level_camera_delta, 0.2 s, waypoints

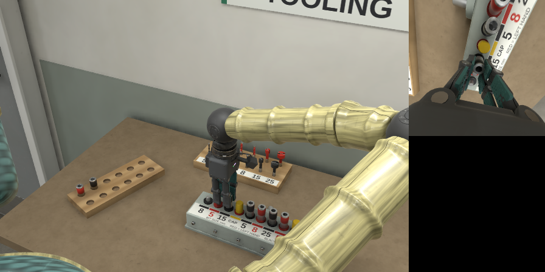R 40 841 945, 1 100 -1, -47 0 -88, 19. Base. Camera 942, -1 56 83, 100 2 0

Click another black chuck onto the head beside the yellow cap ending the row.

R500514501500500500481
